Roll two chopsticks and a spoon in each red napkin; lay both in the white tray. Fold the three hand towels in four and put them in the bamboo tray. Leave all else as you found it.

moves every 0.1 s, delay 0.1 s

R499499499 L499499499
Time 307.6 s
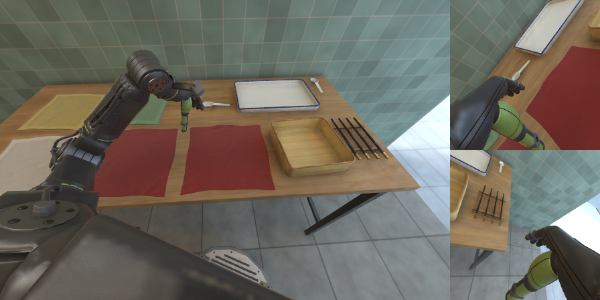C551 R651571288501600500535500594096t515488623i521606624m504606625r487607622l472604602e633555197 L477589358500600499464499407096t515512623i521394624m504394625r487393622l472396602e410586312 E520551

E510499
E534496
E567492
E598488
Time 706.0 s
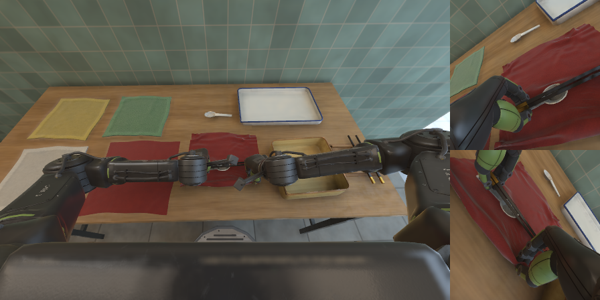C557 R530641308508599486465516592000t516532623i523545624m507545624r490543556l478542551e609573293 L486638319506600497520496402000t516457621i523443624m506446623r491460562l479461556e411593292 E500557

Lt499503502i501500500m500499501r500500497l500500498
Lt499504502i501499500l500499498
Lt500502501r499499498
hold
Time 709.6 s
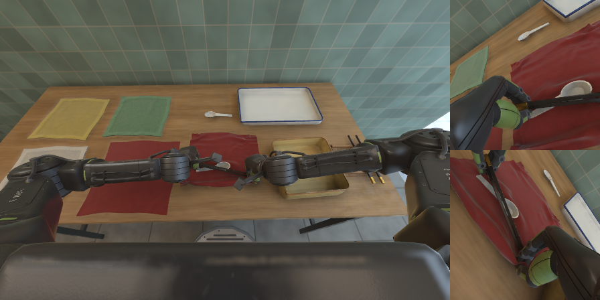C557 R530641308508599486465516592000t516532623i523545624m507545624r490543556l478542551e609573293 L477638322508600498519497402000t515456623i524446625m506449624r490457556l478458551e401589287 E500557

hold
hold
L500499499500497500500
L500499500500494500500
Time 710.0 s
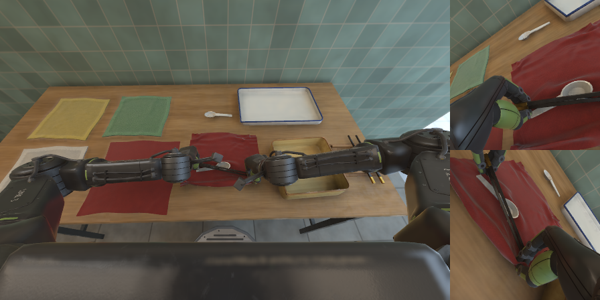C557 R530641308508599486465516592000t516532623i523545624m507545624r490543556l478542551e609573293 L477638322507600498520497402000t515456623i524446625m506449624r490457556l478458551e401589287 E500557

L500499500500493500500
L501498499499494500500
L501498499499494500500
L500498500500493500500
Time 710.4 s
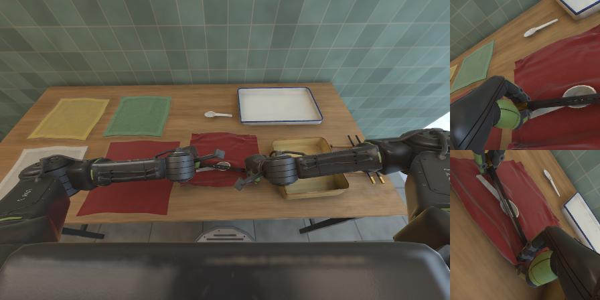C557 R530641308508599486465516592000t516532623i523545624m507545624r490543556l478542551e609573293 L477638322508600498529496404000t515456623i524446625m506449624r490457556l478458551e404591288 E500557

L500498500500493500500
L500498500500494500500e505500504
L500499500500496500500
hold
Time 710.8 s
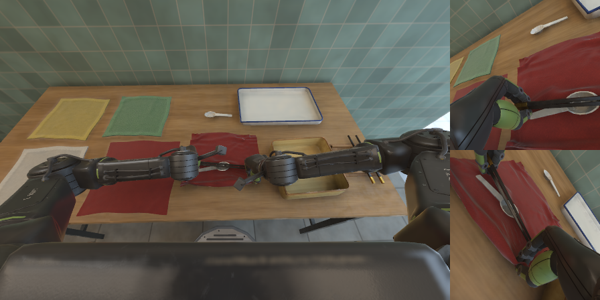C557 R530641308508599486465516592000t516532623i523545624m507545624r490543556l478542551e609573293 L477637322508600499538496408000t515456623i524446625m506449624r490457556l478458551e406592289 E500557

R500500499
hold
L500499498
L501500498500500501500
L502501497500500502500
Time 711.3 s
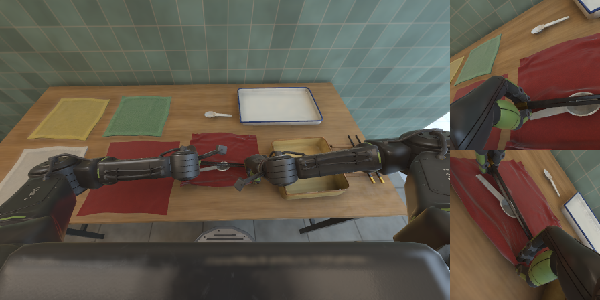C557 R530642308508599486465516592000t516532623i523545624m507545624r490543556l478542551e609573293 L477638322508600499539496408000t515456623i524446625m506449624r490457556l478458551e407592289 E500557

L503502497
L503502498
hold
hold
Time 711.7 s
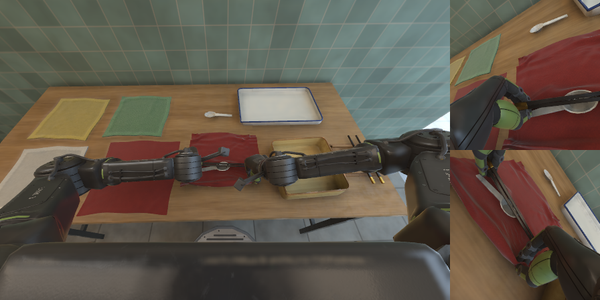C557 R530642308508599486465516592000t516532623i523545624m507545624r490543556l478542551e609573293 L478639321506600499539497408000t515456623i524446625m506449624r490457556l478458551e408593290 E500557

hold
L500500499500502500500t501495498i499503499m500503499
L500500499500503500500t500498500i500501500m500501500
L500499499501503500500t500501500i500499500m500499500
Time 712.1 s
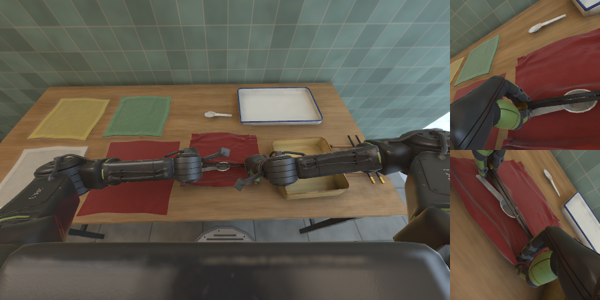C557 R530642308508599486465516592000t516532623i523545624m507545624r490543556l478542551e609573293 L478639321506600499537496407000t515456623i523446625m506448624r490457556l478458551e408593290 E500557

L500499499501504500500t500504500i500496500m500495500
L499499499500505500500t500517500i502486500m500483500r500500503l500501501
L499499499500505500500t500518501i500484501m500483501r500502506l501502505
L500499499500504500500t500515501m500488501r500504505l500501504
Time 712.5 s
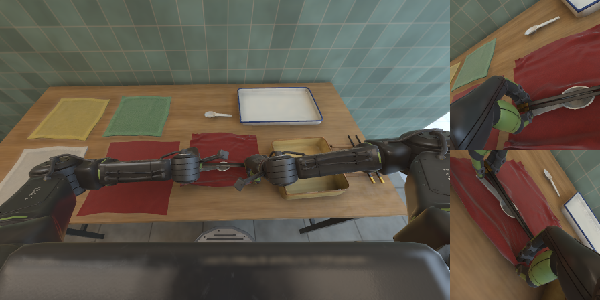C557 R530642308508599486465516592000t516532623i523545624m507545624r490543556l478542551e609573293 L478639321506600499531497405015t515467623i525437625m506437624r490457558l478459552e407592289 E500557

L500499499500504500500i499495500r500502505l501501506
L500499499500505500500m500498500r500501504
L500499499500505500500r500499503l501501503
L500499499500504500500r500500502
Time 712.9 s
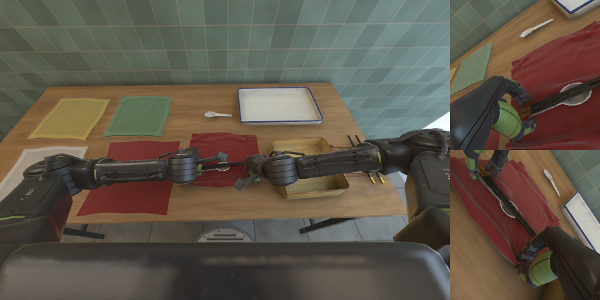C557 R530642308508599486465516592000t516532623i523545624m507545624r490543556l478542551e609573293 L478639321506600498523497403033t515477624i524429625m506429625r490460565l479461559e404591288 E500557

L500499499500504500500l500500501
hold
hold
hold
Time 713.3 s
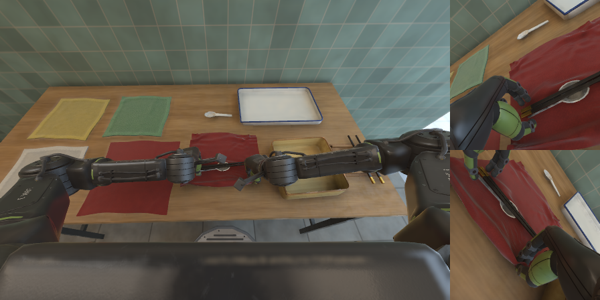C557 R530642308508599486465516592000t516532623i523545624m507545624r490543556l478542551e609573293 L478639321505600498520497402034t515477624i524429625m506429625r490460566l479461559e404590288 E500557

R500499499500502500500 L500493499
R500499499500504500500 L499488500500501499500
R500499499500505500500 L498486500499501499500
R500499499500506499500 L498488500499501500500
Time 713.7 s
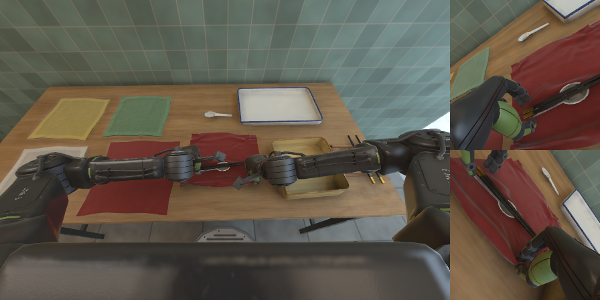C557 R530642308508599486470516594000t516532623i523545624m507545624r490543556l478542551e608574293 L478635321506600497519496402034t515477624i524429625m506429625r490460566l479461559e403588289 E500557

R500499499501507499500 L497491499499502500500
R500499499501507500500 L496494497498503500500
R500498499500507500500 L494496495498503500500
R500499499500508500500e495501503 L492497493499504500500e489491496
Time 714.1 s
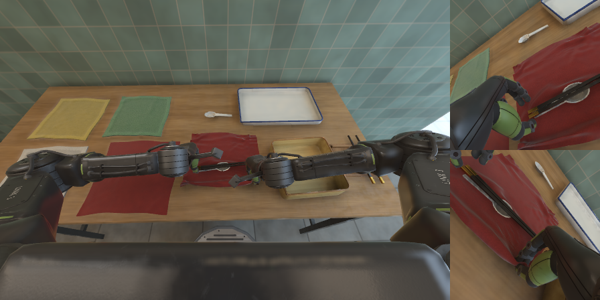C557 R530641308507599486479516596000t516532623i523545624m507545624r490543556l478542551e607575294 L477633320506600494516493401034t515477624i524429625m506429625r490460566l479461559e401587288 E500557

R500499499500508500500 L490497490499505500500
R500499500500507500500 L489497489499505500500
R500499499500507500500 L488498487498505500500
R500499499500507500500 L487499486498506501500
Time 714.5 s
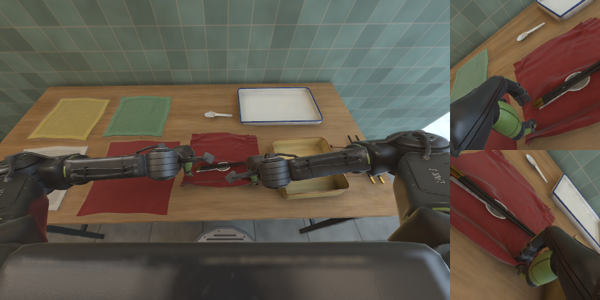C557 R530641308505599484491516598000t516532623i523545624m507545624r490543556l478542551e605577295 L471632316505599492508491401034t515477624i524429625m506429625r490460566l479461559e394582284 E500557

R500499499500506500500 L487498487499506501500
R500499499501505500500 L488498488499505500500
L493499492
R500499499500501500500 L498499497500501500500
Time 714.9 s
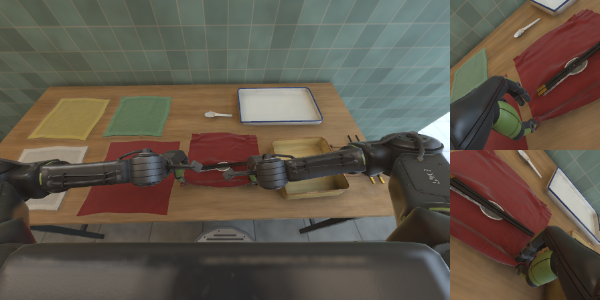C557 R530641308504599485498515599000t516532623i523545624m507545624r490543556l478542551e604578295 L467632311504599490501490401034t515477624i524429625m506429625r490460566l479461559e389580279 E500557

hold
L501499500
hold
hold
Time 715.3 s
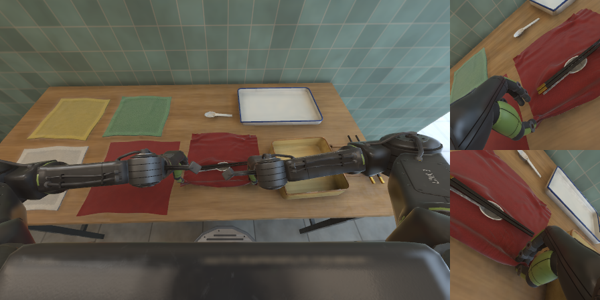C557 R530641308504599484499516599000t516532623i523545624m507545624r490543556l478542551e603578295 L466632311504599490501490401034t515477624i524429625m506429625r490460566l479461559e388579279 E500557

L500503496501500500500t500496500i500504500m500505500
L501507494502500500500
L501509493503500501500t499500500i500499500m501500500
L501509493504500501500t500496499i500502499m500501499r500500499l500500499
